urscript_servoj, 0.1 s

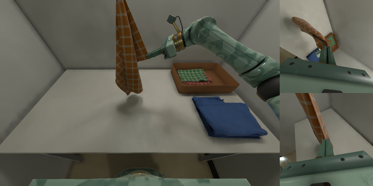R joints 87 36 -65 89 123 -66 -11, 585 -49 334, 24 81 -54, 96 -28 1, 2. L joints 140 19 -96 63 148 -96 128, 570 57 562, 43 -36 -83, 63 -54 56, 3. Torso joints 320. Base. Head 0 49. Camera 152 0 553, 66 0 -75, 0 -100 0
servoj([1.5203, 0.6354, -1.1365, 1.5517, 2.1511, -1.1460, -0.1925]) # right
rq_move(251) # right
servoj([2.4419, 0.3234, -1.6711, 1.1007, 2.5746, -1.6836, 2.2305]) # left
rq_move(249) # left
set_torso([0.320])
set_base([0.000, 0.000, 0.0000])
set_head([-0.0013, 0.8503])

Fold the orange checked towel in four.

servoj([1.5542, 0.6710, -1.1623, 1.6060, 2.1273, -1.1652, -0.1113]) # right
rq_move(253) # right
servoj([2.4242, 0.3340, -1.6370, 1.1125, 2.5538, -1.7111, 2.1034]) # left
rq_move(242) # left
set_base([0.000, 0.000, 0.0001])
